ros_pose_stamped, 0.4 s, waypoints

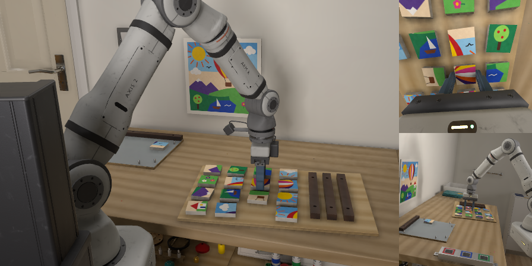R 410 -374 26, 0 0 -100, 99 -12 0, 48. Base. Camera -669 -313 561, 94 9 -34, 8 -100 -4
pose: {position: {x: 0.4098, y: -0.3740, z: 0.0256}, orientation: {x: -0.748, y: -0.664, z: -0.001, w: 0.002}}
gripper: {position: 0.0484}
base: {forward: 0.0000, left: 0.0000, turn_left: 0.000}

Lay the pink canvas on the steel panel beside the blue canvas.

pose: {position: {x: 0.4099, y: -0.3741, z: 0.0344}, orientation: {x: -0.748, y: -0.664, z: -0.001, w: 0.002}}
gripper: {position: 0.0430}
